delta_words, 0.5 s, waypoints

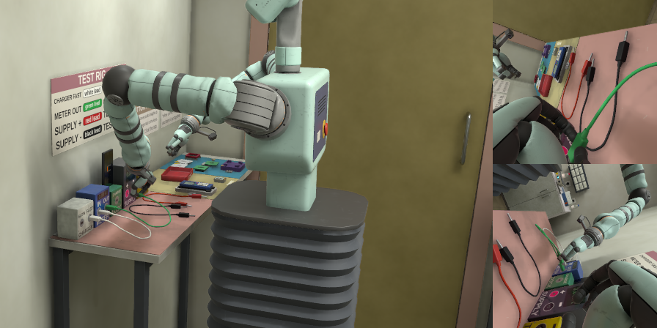R -216 518 2028, -49 86 -18, -18 -30 -94, 7, tips 14 25 90, 15 54 92, 5 36 63. L -283 587 1812, -35 92 16, -40 1 -92, 4, tips 15 -27 90, 15 -49 92, 6 -38 52. Base. Camera 651, 1 25 97, 100 -6 0

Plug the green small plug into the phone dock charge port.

R right 0 close 1t500500500i500500500m500500500 L left 29 down 26 away 9 ccw 8 close 4t501492497i502507496m500500500 B500500500
